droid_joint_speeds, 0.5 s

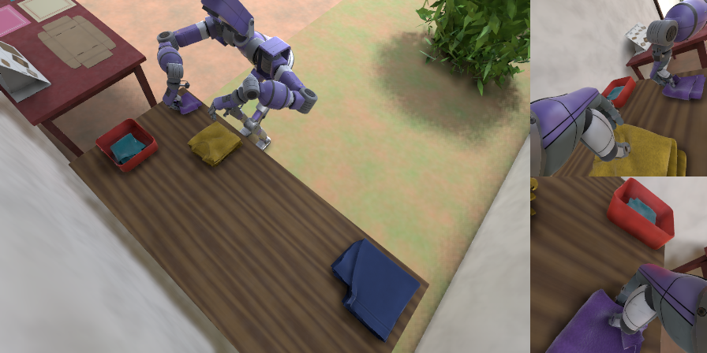R joints 118 26 -75 97 64 -96 70, 561 -42 23, -28 1 -96, 96 -7 -28, 4, tips 15 30 124, 21 49 125, 4 50 126, -13 48 122. L joints 131 79 -66 114 104 -66 -1, 505 258 192, 16 -13 -98, -76 61 -21, 32, tips 15 -24 124, 21 -70 125, 4 -71 125, -12 -71 122. Torso joints 249. Base. Camera 977 944 1196, -35 -28 -89, -70 71 6

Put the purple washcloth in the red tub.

[0.08, 0.02, 0.05, 0.13, -0.03, -0.08, 0.07, 1.00, 0.000, 0.002, 0.000, 0.000, -0.002, 0.000, 0.000, 0.000, 0.000, 0.000, 0.000, 0.000, 0.00, 0.00, 0.00, 0.00, 0.00, 0.00, 0.00, 0.67, 0.000, 0.000, 0.000, 0.000, 0.000, 0.000, 0.000, 0.000, 0.000, 0.000, 0.000, 0.000, 0.000, 0.000, 0.000, 0.000]
